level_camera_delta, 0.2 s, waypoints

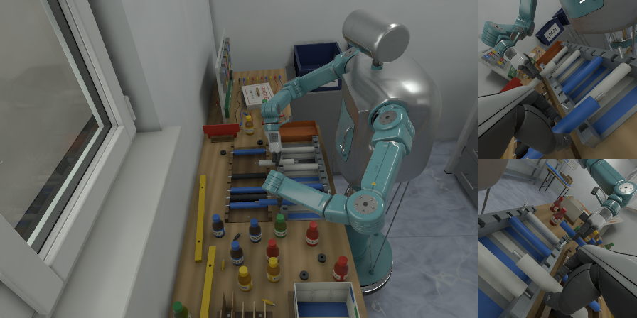R 75 924 1030, -1 100 0, -3 0 -100, 9, tips 15 30 124, 15 64 125, 6 44 64. L 64 922 806, 0 100 -1, -4 -1 -100, 9, tips 15 -29 125, 16 -63 126, 6 -44 64. Base. Camera 1013, -6 65 75, 100 9 0

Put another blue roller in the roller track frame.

R546501470500500500491t502519494i503482493m500501499 L550500498501500499491t502478493i502521492m500499498 B500500500
